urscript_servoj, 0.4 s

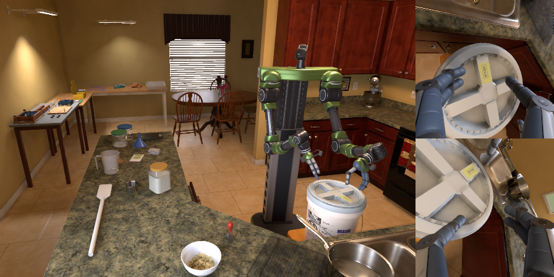R joints -17 12 116 19 -107 34, 607 -33 1101, 79 19 -58, 60 -38 70, 69, tips 0 -44 146, 12 42 147, -12 43 147. L joints 6 32 82 62 -89 96, 717 136 1094, 34 -35 -87, 3 -92 38, 73, tips 0 46 146, 12 -42 147, -12 -46 147. Torso joints 720. Base. Camera 2052 -714 1859, -94 3 -35, 3 100 1
servoj([-0.2957, 0.2023, 2.0270, 0.3265, -1.8657, 0.5869]) # right
rq_move(115) # right
set_thumb([0.000, -0.044, 0.146]) # right
set_index([0.012, 0.042, 0.147]) # right
set_middle([-0.012, 0.043, 0.147]) # right
servoj([0.1041, 0.5505, 1.4301, 1.0893, -1.5608, 1.6836]) # left
rq_move(108) # left
set_thumb([0.000, 0.046, 0.146]) # left
set_index([0.012, -0.042, 0.147]) # left
set_middle([-0.012, -0.046, 0.147]) # left
set_torso([0.720])
set_base([0.000, 0.000, 0.0000])

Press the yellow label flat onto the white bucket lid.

servoj([0.0221, 0.0496, 2.2267, 0.6931, -1.7019, 1.0474]) # right
rq_move(114) # right
set_thumb([0.000, -0.044, 0.145]) # right
set_index([0.012, 0.043, 0.147]) # right
servoj([0.1888, 0.2475, 2.0377, 0.9751, -1.6691, 1.6286]) # left
rq_move(110) # left
set_thumb([0.000, 0.045, 0.146]) # left
set_index([0.012, -0.043, 0.147]) # left
set_middle([-0.012, -0.045, 0.146]) # left
set_base([0.000, 0.000, -0.0001])
